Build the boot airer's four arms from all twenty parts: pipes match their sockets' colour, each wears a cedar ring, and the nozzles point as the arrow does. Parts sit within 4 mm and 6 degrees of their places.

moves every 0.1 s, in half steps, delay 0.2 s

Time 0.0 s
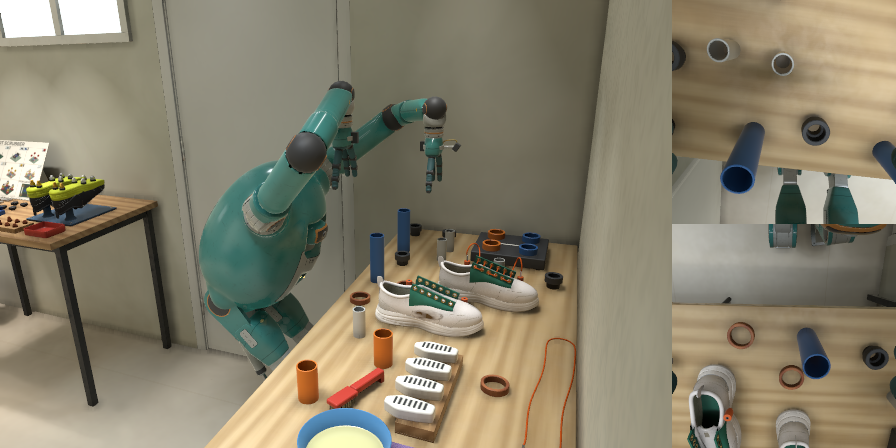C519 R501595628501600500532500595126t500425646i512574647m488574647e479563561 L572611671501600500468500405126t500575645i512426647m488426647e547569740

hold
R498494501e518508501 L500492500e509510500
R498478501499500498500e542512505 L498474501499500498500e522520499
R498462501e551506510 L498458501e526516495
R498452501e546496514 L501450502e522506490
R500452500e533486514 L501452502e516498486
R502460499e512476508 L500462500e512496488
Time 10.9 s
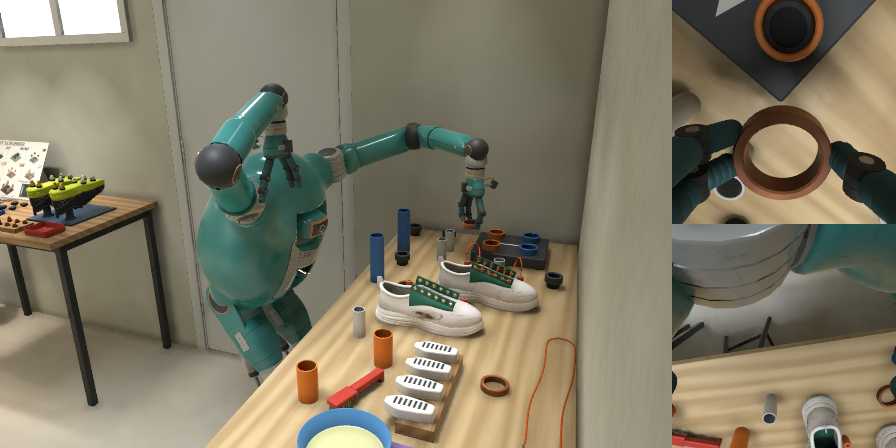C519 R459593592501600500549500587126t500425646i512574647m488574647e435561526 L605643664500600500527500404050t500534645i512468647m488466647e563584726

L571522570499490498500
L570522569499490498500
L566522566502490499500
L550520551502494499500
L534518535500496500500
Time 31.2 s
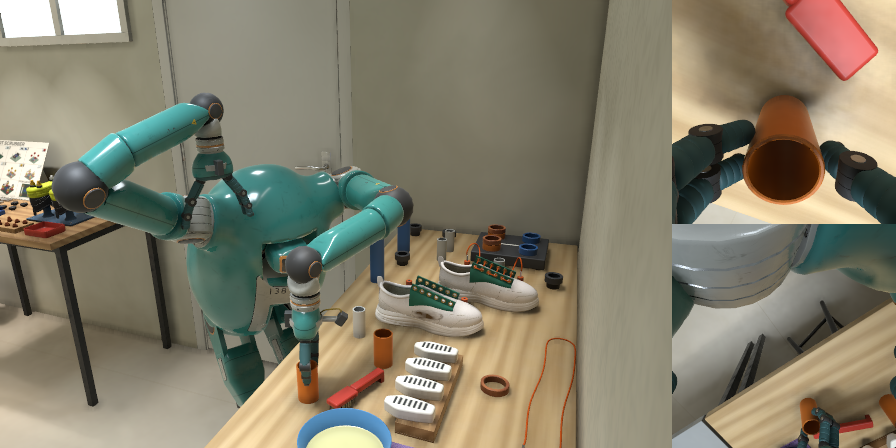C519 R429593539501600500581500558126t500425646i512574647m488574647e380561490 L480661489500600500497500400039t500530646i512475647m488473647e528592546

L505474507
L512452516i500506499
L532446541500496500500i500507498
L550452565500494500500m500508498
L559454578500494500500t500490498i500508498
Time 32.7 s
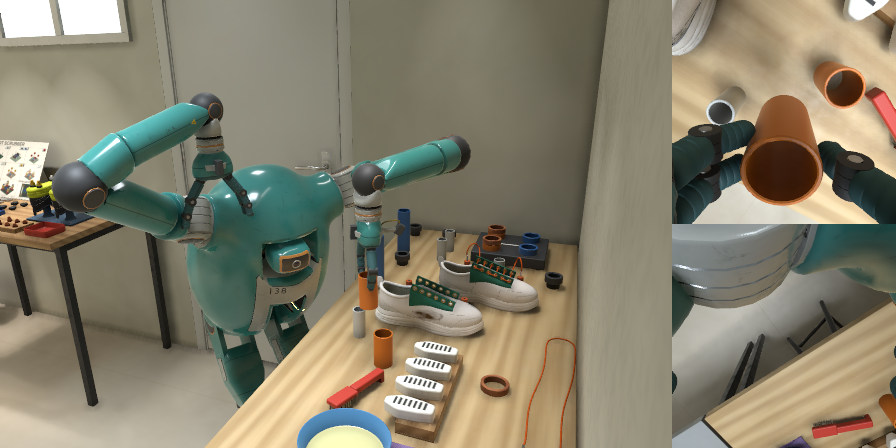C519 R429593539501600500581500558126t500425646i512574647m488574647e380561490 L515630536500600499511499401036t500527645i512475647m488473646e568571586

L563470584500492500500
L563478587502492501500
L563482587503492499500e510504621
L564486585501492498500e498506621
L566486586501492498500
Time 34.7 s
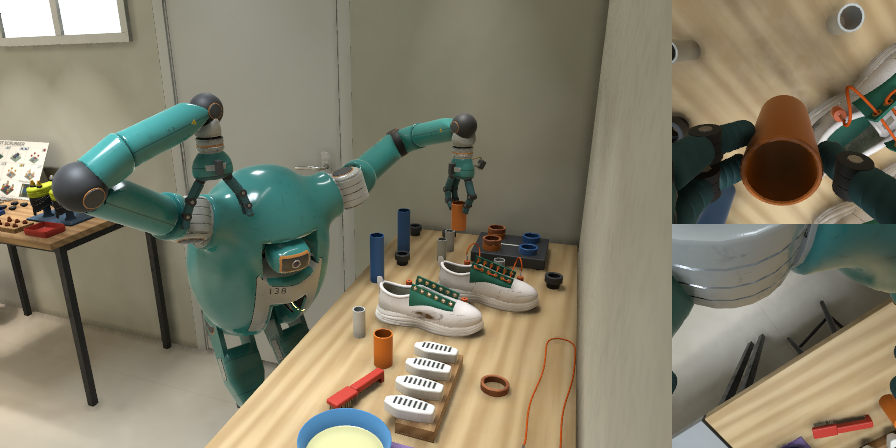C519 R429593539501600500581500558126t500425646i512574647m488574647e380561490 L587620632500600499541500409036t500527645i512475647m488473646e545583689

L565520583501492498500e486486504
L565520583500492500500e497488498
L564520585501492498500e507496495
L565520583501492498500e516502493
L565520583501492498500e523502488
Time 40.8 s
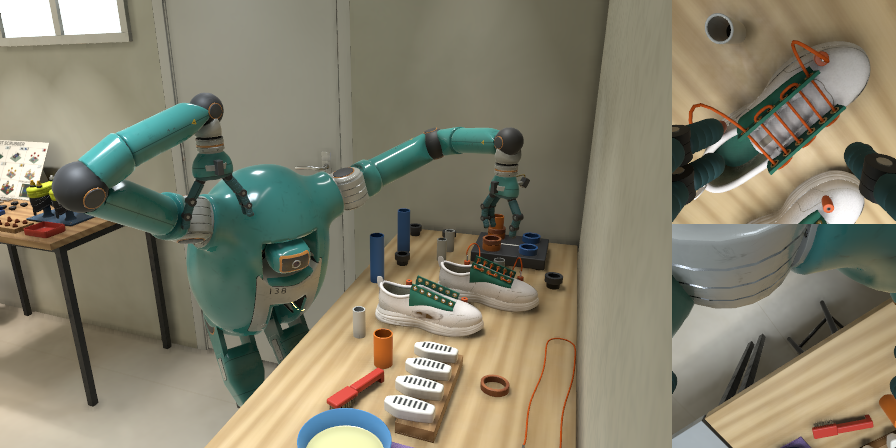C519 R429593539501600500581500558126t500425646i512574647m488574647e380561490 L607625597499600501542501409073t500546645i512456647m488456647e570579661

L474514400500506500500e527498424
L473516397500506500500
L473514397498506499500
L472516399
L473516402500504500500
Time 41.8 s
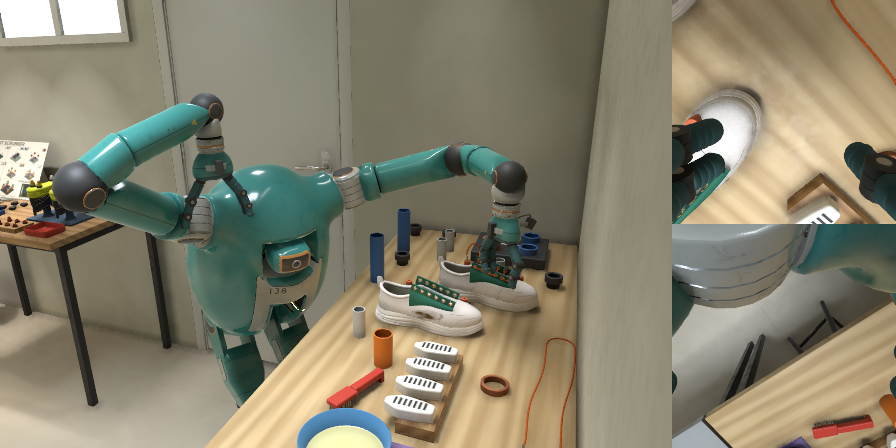C519 R429593539501600500581500558126t500425646i512574647m488574647e380561490 L591634538500600501531501405073t500546645i512456647m488456647e581581614

L475550410499506502500
L478556414500504500500
L477560415499504497500
L478562418498504499500
L479560419498504499500
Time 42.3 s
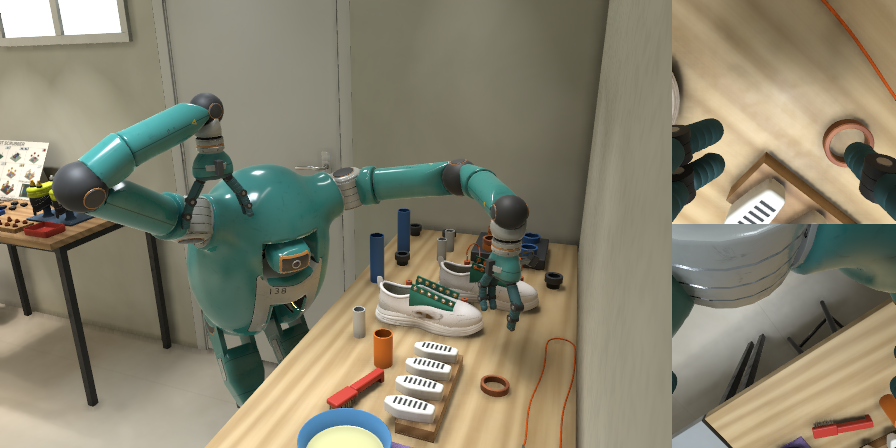C519 R429593539501600500581500558126t500425646i512574647m488574647e380561490 L584647513500600501526501404073t500546645i512456647m488456647e575588589

L480560426498504499500
L485552445498504499500
L492544470
L498524487
hold
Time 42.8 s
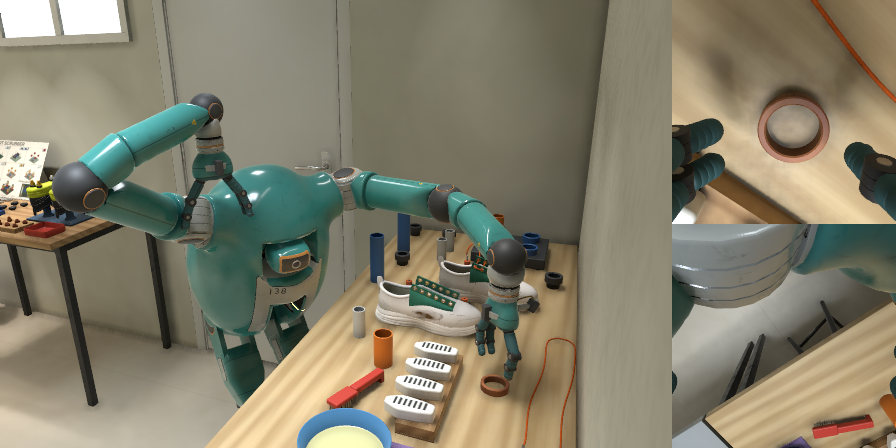C519 R429593539501600500581500558126t500425646i512574647m488574647e380561490 L579662495500600501522501403073t500546645i512456647m488456647e563599568

hold
hold
L499520502t500499500m500501500
L497538501t500495500i500503500m500503500
L498542499t500497500
L498534499t500495500i500504500m500504500
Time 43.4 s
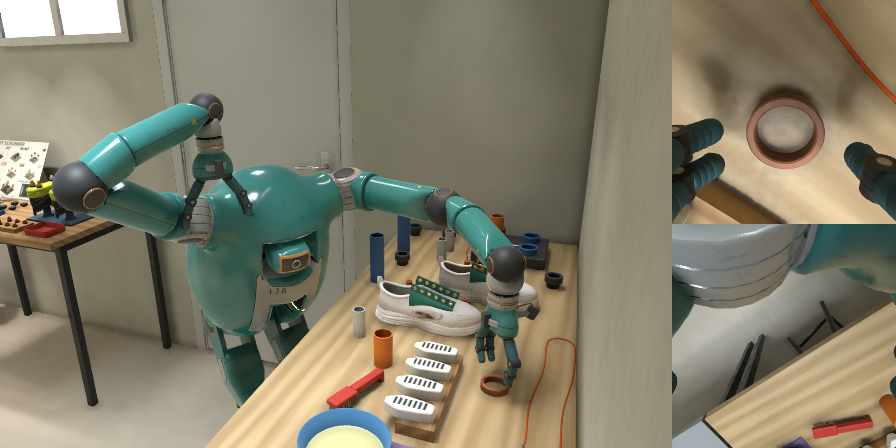C519 R429593539501600500581500558126t500425646i512574647m488574647e380561490 L579666494501600500523500403073t500545645i512456647m488456647e562601567

L500522500t500501500i500501500m500501500
Lt500501500
hold
hold
Lt500496500i500504500m500504500
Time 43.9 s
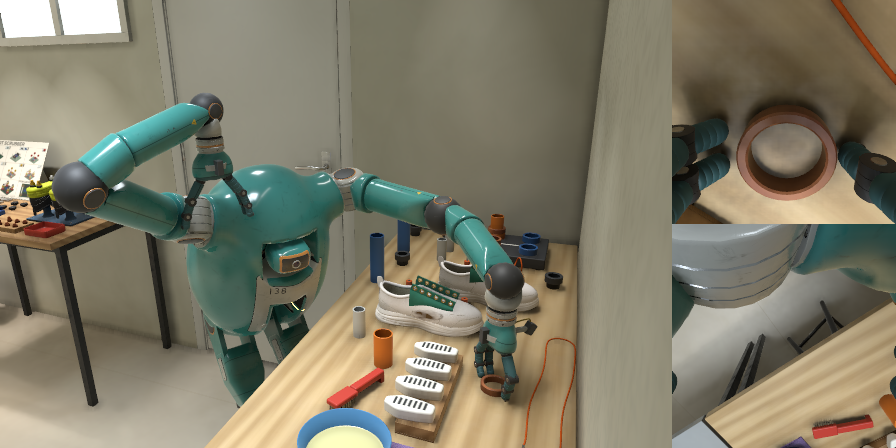C519 R429593539501600500581500558126t500425646i512574647m488574647e380561490 L578673494501600500522500403066t500542645i512459647m488459647e561605566

Lt500495500i500505500m500505500
Lt500495500m500505500
Lt500495500i500505500m500505500
Lt500495500i500505500m500505500
Lt500495500i500505500m500505500
Lt500501500i500505500m500501500
L501496503t500499500i500501500
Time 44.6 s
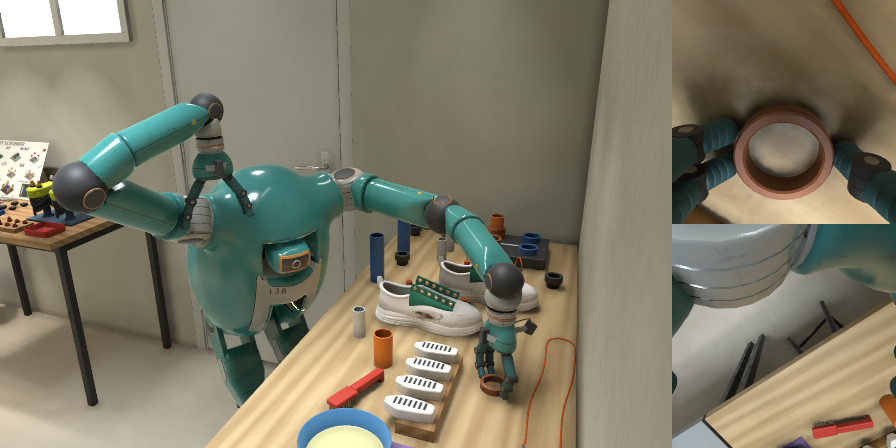C519 R429593539501600500581500558126t500425646i512574647m488574647e380561490 L578673494501600500522500403055t500537646i512465647m488465647e561605566

L502476508t500493499i500504499m500505499
L508452518t500487498i500506499m500508499
L519436543t500485497i500509498m500511498
L530432568i500510498
L533432579t500486497i500511498m500512498
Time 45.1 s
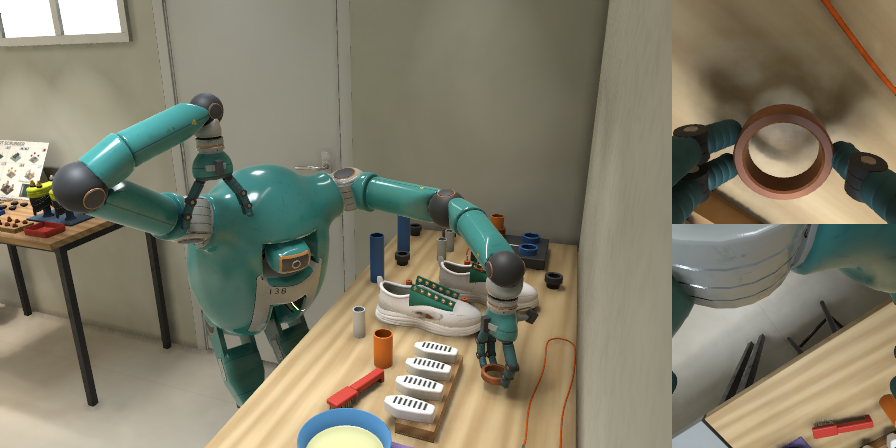C519 R429593539501600500581500558126t500425646i512574647m488574647e380561490 L580666497501600500522500403052t500535646i512467647m488466647e564602569

L534434582
L534432582e534456582
L534434582e525454581
L535438584
L537446588
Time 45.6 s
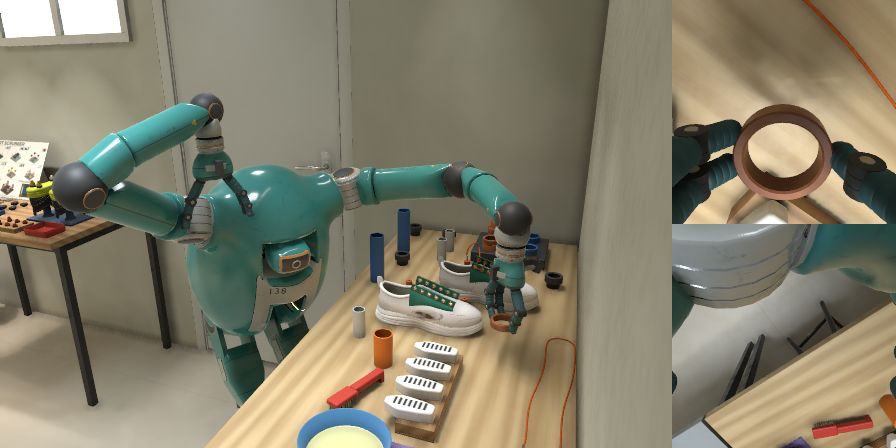C519 R429593539501600500581500558126t500425646i512574647m488574647e380561490 L589648519501600500523500403051t500534645i512467647m488466647e576590591

L538454591
L541462594
L541470597
L540478599501502498500
L542486600
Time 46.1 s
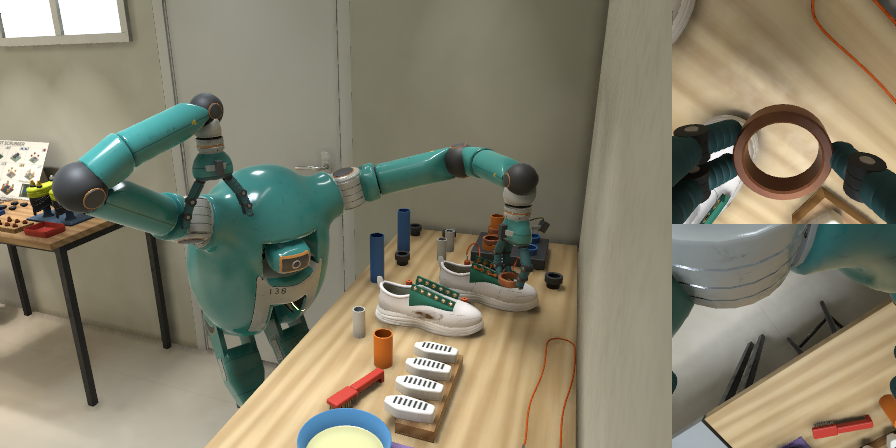C519 R429593539501600500581500558126t500425646i512574647m488574647e380561490 L599634544500600500523500403051t500534645i512467647m488466647e581582614

L544490601
L542494600
L542498600
L542498600
L544498601
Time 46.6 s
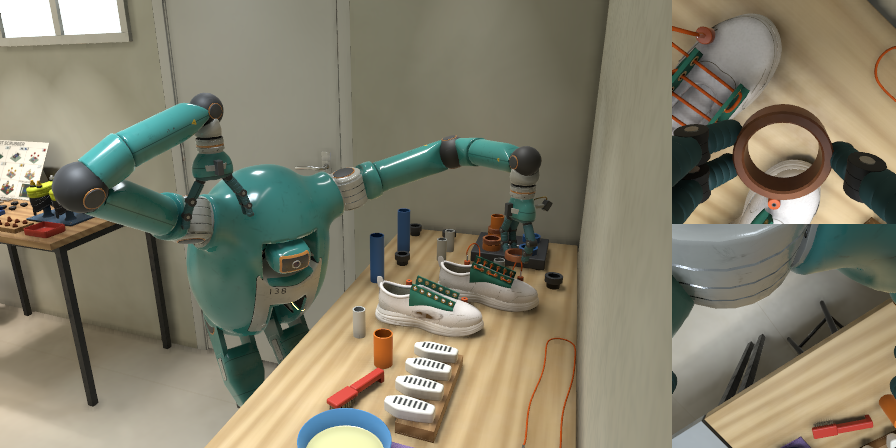C519 R429593539501600500581500558126t500425646i512574647m488574647e380561490 L611632572501600500522500402051t500534645i512467647m488466647e580581638

L544500601
L542504600
L542508600
L542514600
L543520598
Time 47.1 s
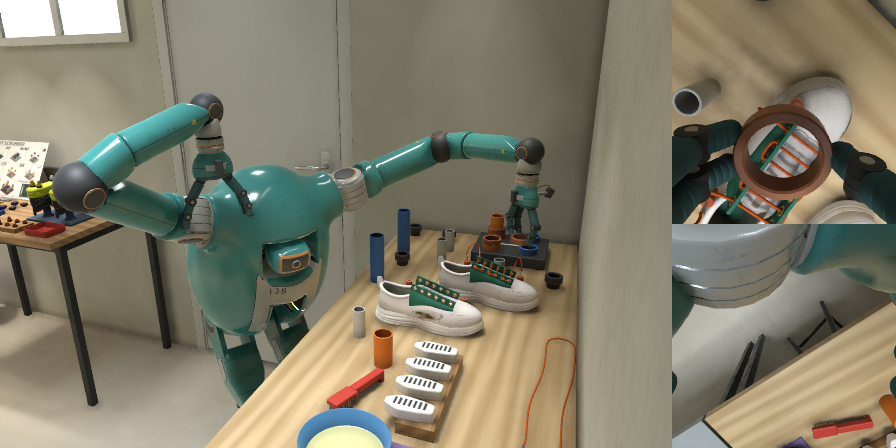C519 R429593539501600500581500558126t500425646i512574647m488574647e380561490 L623632600500600500522500402051t500534645i512467647m488466647e574580655

L541526597
L540532596
L540536596
L541538594
L541538594
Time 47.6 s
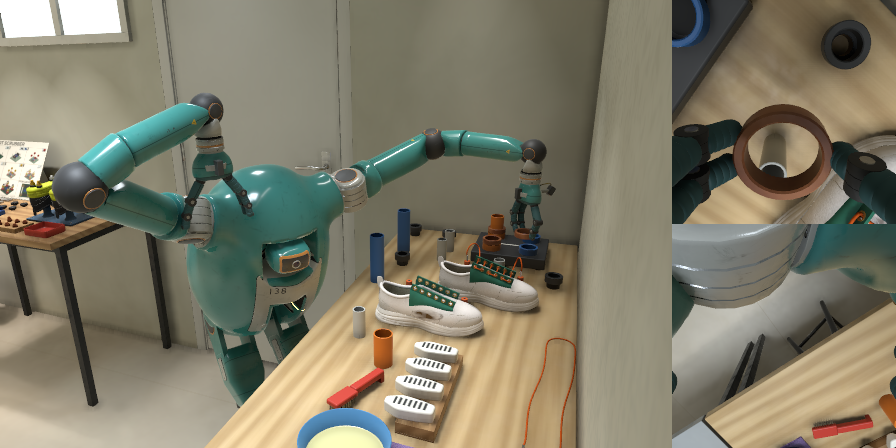C519 R429593539501600500581500558126t500425646i512574647m488574647e380561490 L634639628500600500522500402051t500534645i512467647m488466647e569580663

L539536593
L537536588
L528536564
L517534539
L508520518
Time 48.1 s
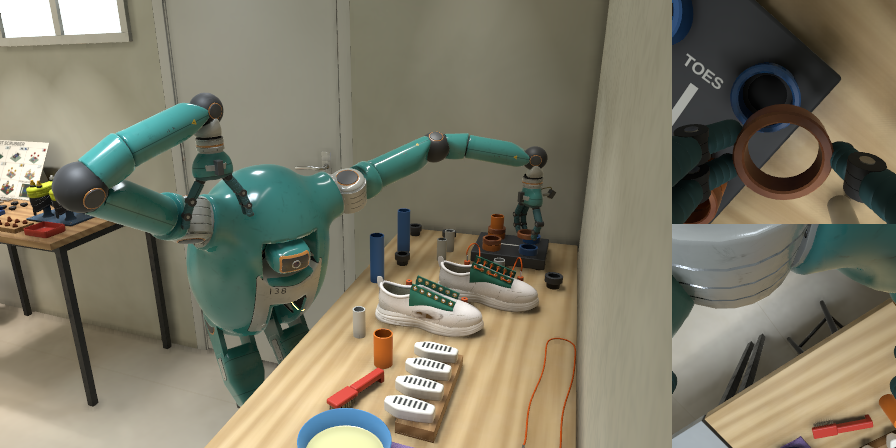C519 R429593539501600500581500558126t500425646i512574647m488574647e380561490 L645649653500600500522500402051t500534645i512467647m488466647e571582662

L501506505500498500500
hold
hold
L506514497502500501500
L512526495501500503500
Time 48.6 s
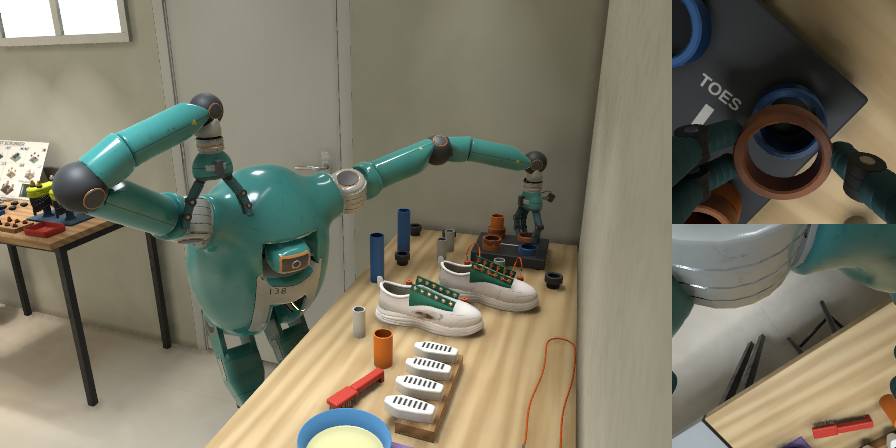C519 R429593539501600500581500558126t500425646i512574647m488574647e380561490 L646653656500600500523500403051t500534645i512467647m488466647e572584660

L509526496
L504518498
L498512499
L498508499
L500504500
